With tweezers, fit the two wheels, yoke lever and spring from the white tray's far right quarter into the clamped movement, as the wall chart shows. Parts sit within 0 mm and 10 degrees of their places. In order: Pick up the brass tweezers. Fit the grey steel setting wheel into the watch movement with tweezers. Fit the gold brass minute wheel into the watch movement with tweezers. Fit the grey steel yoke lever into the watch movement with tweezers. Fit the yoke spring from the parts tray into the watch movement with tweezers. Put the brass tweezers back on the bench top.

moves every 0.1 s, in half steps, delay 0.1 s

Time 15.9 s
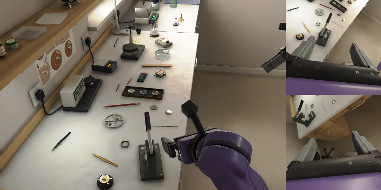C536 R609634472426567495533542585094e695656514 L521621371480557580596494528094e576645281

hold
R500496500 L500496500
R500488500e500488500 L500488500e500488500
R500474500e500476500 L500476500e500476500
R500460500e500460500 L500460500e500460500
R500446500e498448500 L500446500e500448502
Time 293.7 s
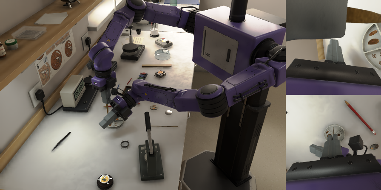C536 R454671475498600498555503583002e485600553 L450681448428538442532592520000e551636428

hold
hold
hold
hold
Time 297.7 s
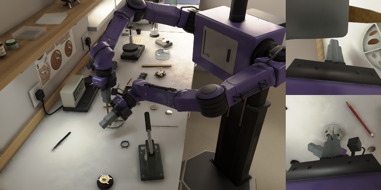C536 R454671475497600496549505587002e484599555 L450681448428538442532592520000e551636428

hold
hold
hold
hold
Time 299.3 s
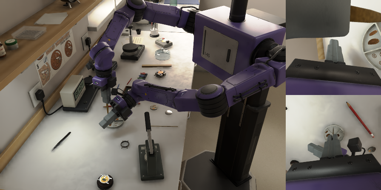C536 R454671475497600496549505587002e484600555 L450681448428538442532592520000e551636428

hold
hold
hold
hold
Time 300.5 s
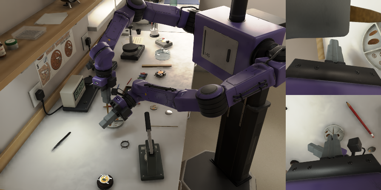C536 R454671475497600496549505587002e484600555 L450681448428538442532592520000e551636428

hold
hold
R500498500
hold
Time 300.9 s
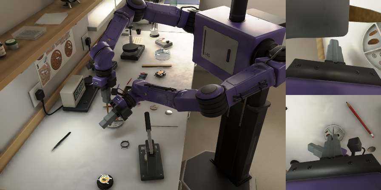C536 R454671475497600496549505587002e484599555 L450681448428538442532592520000e551636428

hold
R500498500
hold
hold
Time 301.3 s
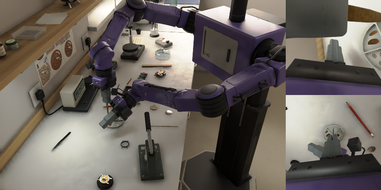C536 R454670475497600496549505587002e484599555 L450681448428538442532592520000e551636428

hold
hold
hold
R500492500
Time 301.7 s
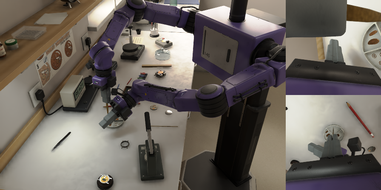C536 R454670475497600496549505587002e484599555 L450681448428538442532592520000e551636428

R500488500
R500486500
hold
hold
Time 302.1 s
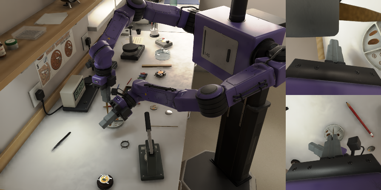C536 R454669475497600496549505587002e485599555 L450681448428538442532592520000e551636428

hold
hold
R506488502 L504488502e502500496
R510476506 L508476506
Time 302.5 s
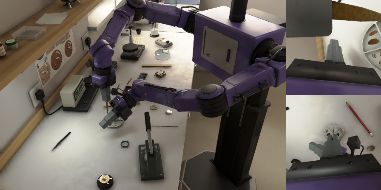C536 R454669475497600496549505587002e485598555 L450681448428538442532592520000e551636428

R514464507 L512466508
R514460509 L514460507
R514458507 L514458509
R514460507 L514458507
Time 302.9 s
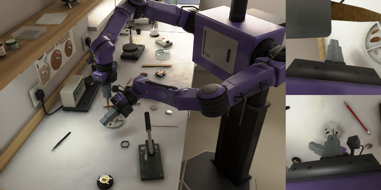C536 R456664476497600496549505587002e485595557 L452676449428538442532592520000e551634426

R514460507 L514460507
R514462507 L514460507
R510472508 L510472506
R506482504 L506482504
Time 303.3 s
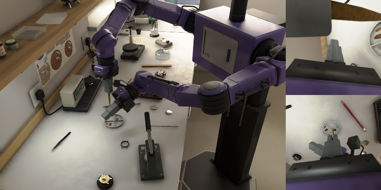C536 R458658477497600496549505587002e486592559 L454670450428538442532592520000e552630424

R502492502
hold
hold
B500500499
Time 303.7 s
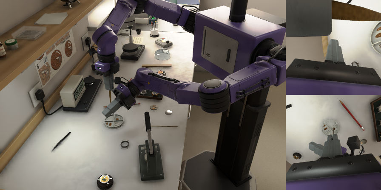C536 R458656478497600496549505587002e486592559 L455669451428538442532592520000e552629424

B497500493
B491500482
B483500470
L502496508 B476501461
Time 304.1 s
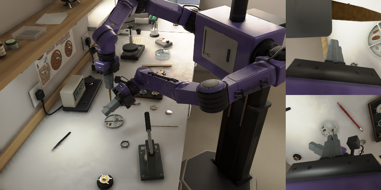C536 R458656482497600497552504586002e489592563 L454669455426538444533592520000e550629426

R504496508 B470501453
R504496506 L504496506 B465501446
R504498502 B462501439
B459502431
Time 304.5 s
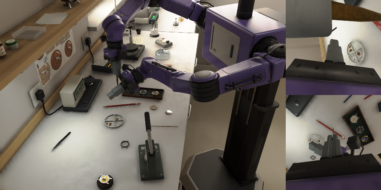C536 R467656515496600497566505575002e515592592 L457669489418538458536592513000e546629445

L502498502 B458502427
L502498504 B458502426
R502498502 B459502428
B462501431
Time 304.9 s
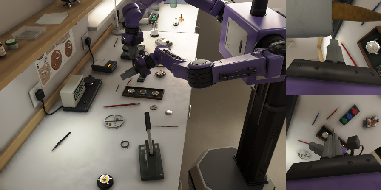C536 R485656552496600498581505558002e549592616 L470668529410538477538592505000e547629466

R500500496 B466501438
B470501445
B476500455
B483500468
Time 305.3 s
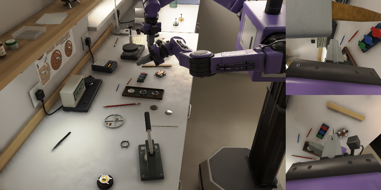C536 R506656577495600499590505543002e577592628 L487668557408538494538592498000e551629481

R496500496 L496502496 B490499480
R494502494 L494504494
R494502494 L494502494
L496502496
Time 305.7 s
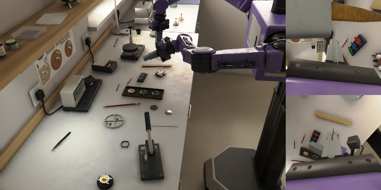C536 R511656583495600499592505539002e583592630 L492668563407538498538593496000e552629483

hold
hold
hold
hold
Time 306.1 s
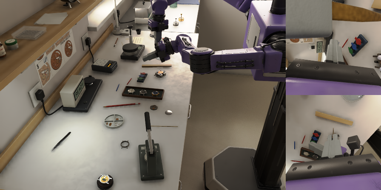C536 R511656583495600499592505539002e583592630 L492668564407538498538592496000e552629483

hold
B500500500
B503500506
B510500519
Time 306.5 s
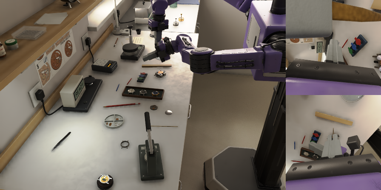C536 R511656583495600499592505539002e582592630 L491669564407538498538592496000e551629483

R498500498 L498500498 B520501537
B529501554
R490504492 L490506492 B535502565
R494504492 B538502570
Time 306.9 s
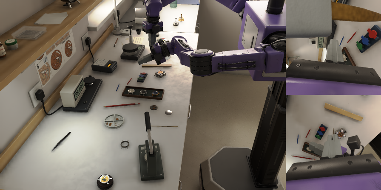C536 R497656568495600498587505549002e559592620 L480668547408538488538593500000e548629471

B538503571
B535502566
B530502556
R502498502 B523501541
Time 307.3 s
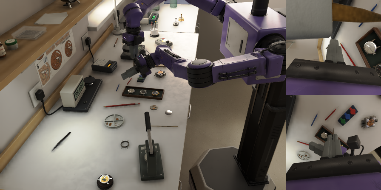C536 R477656537496600498576504565002e529592602 L464669513413538470537592508000e546629454

B514501524
R502496506
R506496508 L506496508
hold
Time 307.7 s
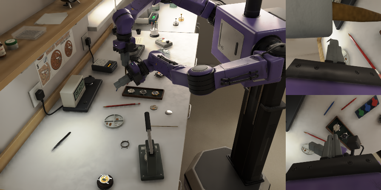C536 R471657527496600498572504570002e522592597 L460669502415538465537592511000e546629449

hold
hold
hold
hold
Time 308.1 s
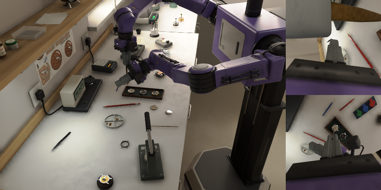C536 R472656528496600497572505569002e523592598 L461669503414538465537592510000e546629450

R502498502
hold
hold
hold
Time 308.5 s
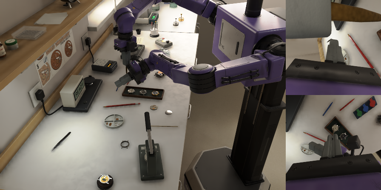C536 R473656528496600497572505569002e523592598 L461669503414538465537592510000e546629450

hold
L500498500
hold
L500500500 B502500504
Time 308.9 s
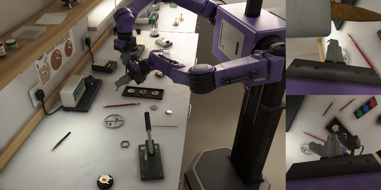C536 R472656528496600497572505569002e523592598 L461669503414538465537592510000e546629450

B508500517
L500502498 B516501536
R496502492 L498504492 B523501550
B525501552
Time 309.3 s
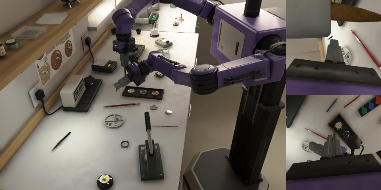C536 R469656517496600496567505574002e511592587 L460668491417537458536593513000e548629442

B522501545
B515500531
B506500513
R506494512 L504494512
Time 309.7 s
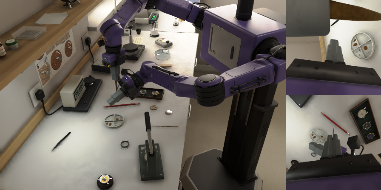C536 R463657496497600497558504582002e500592574 L456669469422538450534592517000e550629433

hold
L500498502
L498502496
hold
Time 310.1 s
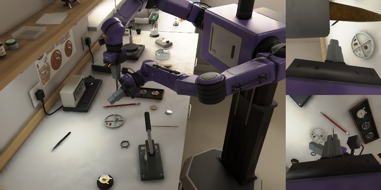C536 R464656497496600496558505581002e500592575 L457669471422538449534592517000e550629434

hold
hold
hold
hold
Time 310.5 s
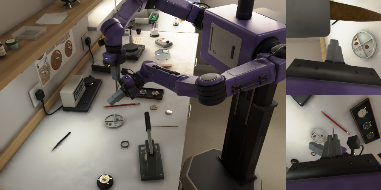C536 R464656497497600497558505582002e500592575 L457669470423538449534592517000e551629434

hold
R494514494500500500509 L488514498500506500500
R488528492 L478526499500514500500
R482542489498502500509 L468540499500518500500e510540490
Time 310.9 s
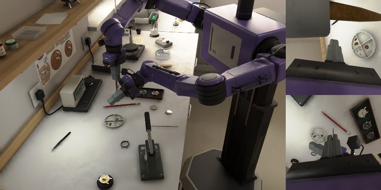C536 R463657496497600497558505582002e499593574 L457669470422538450534592517000e551630434

R477548487 L462548498500522500500
R477550487 L462548498500522500500
R482546489 L468546497502520500500
R488542492 L478540499502514500500
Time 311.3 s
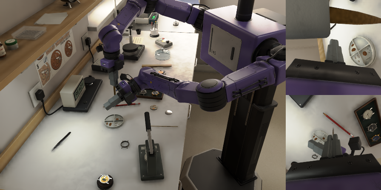C536 R460664495497600496558505581002e498598571 L451676470417538459536592513000e552636433

R496538496 L488536500
R498526500 L494524500
hold
hold
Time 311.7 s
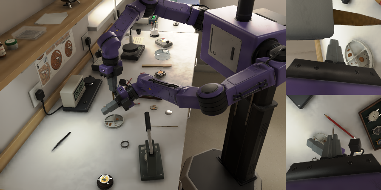C536 R459670494497600496558505581002e497600570 L449681470415538463537592512000e553639433

hold
hold
hold
hold
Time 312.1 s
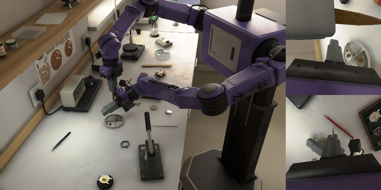C536 R459670494497600496558505581002e497600570 L449682470415538463537592512000e553639433

R500504502502488498500
R502508504504478496500
R502510504504478496500
hold
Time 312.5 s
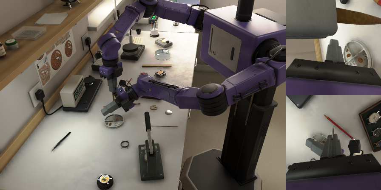C536 R459670494497600496555504583002e497600570 L449682470415538463537592512000e553639433

hold
hold
hold
hold
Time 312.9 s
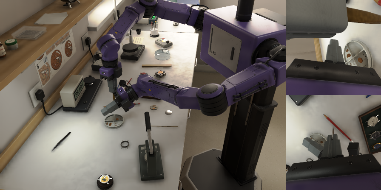C536 R459671495499600497550503587002e497601569 L449682470415538463537592512000e553639433

hold
hold
hold
hold
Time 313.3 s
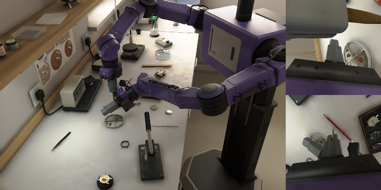C536 R459671495499600497550503587002e497601569 L449682470415538463537592512000e553639433

R502500500498502502500
hold
hold
hold
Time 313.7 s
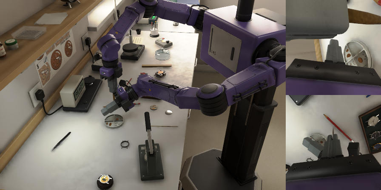C536 R459671495498600497550504586002e497601570 L449682470415538463537592512000e553639433

hold
hold
hold
hold
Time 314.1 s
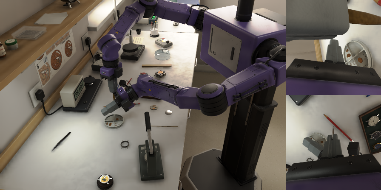C536 R459671495498600497550504586002e497601570 L449682470415538463537592512000e553639433

hold
R502500502502498502500
hold
hold
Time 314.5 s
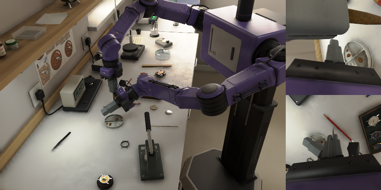C536 R459671495498600497550504586002e497601570 L449682470415538463537592512000e553639433

hold
hold
hold
hold
